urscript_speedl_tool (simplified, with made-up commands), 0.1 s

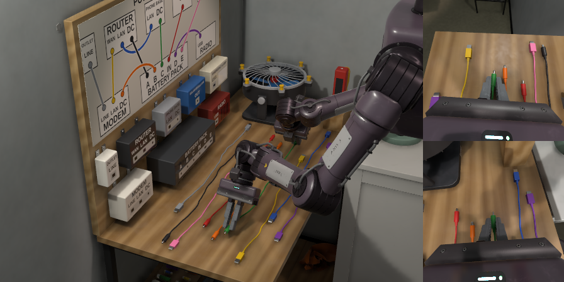R 284 1051 1797, 25 82 51, 90 0 -44, 10. L 41 1051 1332, -28 82 -50, -87 0 49, 10. Base. Camera 1085, 0 50 86, 100 1 0

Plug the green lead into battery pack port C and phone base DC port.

right: speedl(in_tool([0.044, -0.001, -0.168, 0.32, -0.01, -0.47]), a=5)
right: rq_move(255)
left: speedl(in_tool([0.047, 0.015, -0.164, -0.33, -0.02, 0.47]), a=5)
left: rq_move(255)
set_base([0.000, 0.000, 0.00])
